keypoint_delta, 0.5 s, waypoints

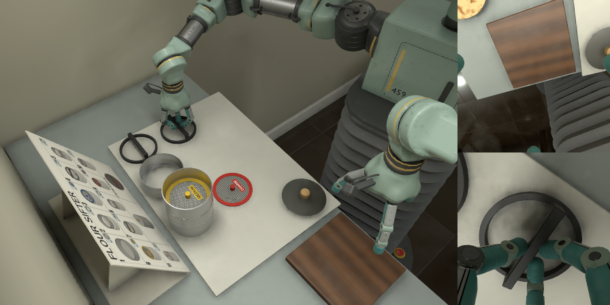R -155 898 860, 0 100 0, 78 0 62, 12, tips 0 -16 146, 11 8 144, -10 8 144. L 288 655 400, 0 100 0, -79 0 62, 142, tips 0 82 147, 71 -41 147, -71 -41 147. Base. Camera 1795, 0 77 64, 100 -1 0

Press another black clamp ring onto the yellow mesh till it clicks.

R505435474510499508491499493t500508496i497494499m503493498 L500500500 B500500500
